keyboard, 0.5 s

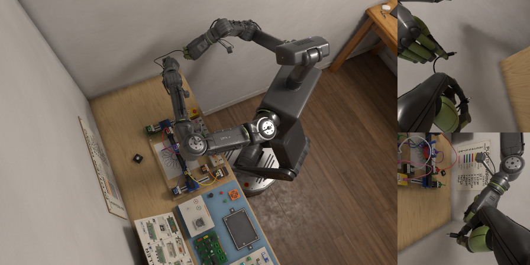R -22 1078 846, -59 73 35, -51 0 -86, 0, tips 14 40 125, 16 52 126, 6 44 68, -10 41 61, -22 40 55. L -133 1113 784, -62 69 37, -51 0 -86, 0, tips 17 -36 106, 19 -56 108, 7 -44 65, -10 -42 57, -22 -41 52. Base. Camera 1424, 3 92 38, 100 -3 0

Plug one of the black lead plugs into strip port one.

R> a1 r75 s10 k2 l3 L> d11 f78 w20 i3 j5
